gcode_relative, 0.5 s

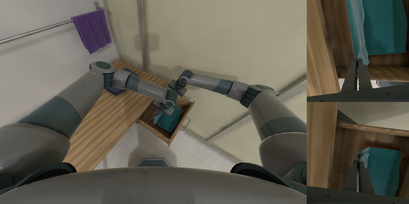R 653 -138 812, 16 23 -96, -55 -79 -28, 6. L 494 -28 811, 16 23 -96, -55 -79 -28, 5. Base. Head 0 54. Camera 129 -2 1481, 58 0 -82, 0 -100 0

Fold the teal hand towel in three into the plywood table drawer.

T1 G91 G1 X-15.9 Y-27.5 Z-12.7 A0.4 B-0.5 C0.7 S4.2
T2 G91 G1 X-18.1 Y-29.7 Z-12.6 A0.2 B-0.3 C0.9 S4.3
